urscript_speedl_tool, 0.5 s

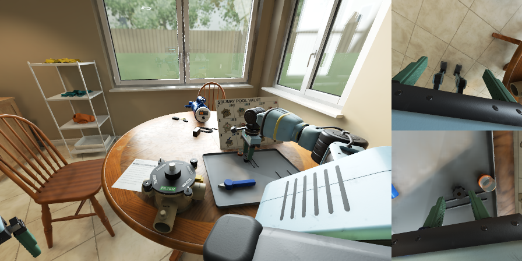R 263 454 631, 0 100 0, -8 0 100, 46. L -350 341 108, 0 100 0, 56 0 83, 110. Base. Head -56 27. Camera 1270, 0 45 89, 100 0 0

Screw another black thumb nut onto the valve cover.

speedl(in_tool([-0.003, 0.006, 0.056, 0.00, 0.00, -0.07]), a=5) # right
rq_move(148) # right
speedl(in_tool([0.000, 0.000, 0.000, 0.00, 0.00, 0.00]), a=5) # left
rq_move(0) # left
set_base([0.000, 0.000, 0.000])
set_head([0.00, 0.00])
